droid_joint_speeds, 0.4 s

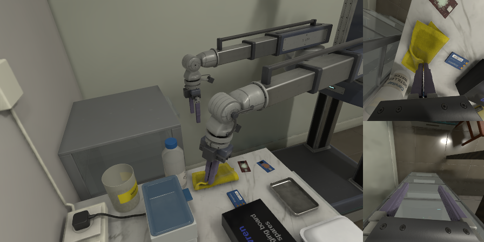R joints -10 111 147 0 -90 10, 699 -60 775, 0 0 -100, 0 100 0, 80. L joints 13 140 163 5 -81 21, 775 322 779, 17 -4 -98, -56 82 -13, 2. Torso joints 524. Camera 927 761 1267, -17 -84 -52, -96 25 -9

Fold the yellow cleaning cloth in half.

[0.00, 0.000, 0.000, 0.00, 0.00, 0.00, 0.00, 0.04, -0.057, -0.058, 0.36, 0.55, -0.05, 1.00, 0.000]
